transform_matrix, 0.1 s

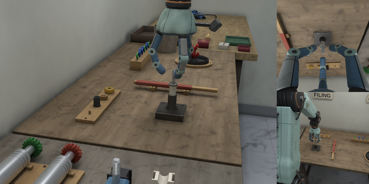R 394 -192 920, 0 1 -100, 82 58 1, 39, tips 0 -28 146, 24 14 146, -24 13 146. Camera 643 634 1168, -18 -92 -34, -98 18 4
matrix: -0.578 0.816 0.003 0.394 0.816 0.578 0.008 -0.192 0.005 0.007 -1.000 0.920; gripper: 0.039; thumb: 0.000 -0.028 0.146; index: 0.024 0.014 0.146; middle: -0.024 0.013 0.146

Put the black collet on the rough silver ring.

matrix: -0.578 0.816 0.001 0.416 0.816 0.578 0.009 -0.198 0.006 0.006 -1.000 0.952; gripper: 0.043; thumb: 0.000 -0.029 0.146; index: 0.026 0.015 0.146; middle: -0.025 0.014 0.146
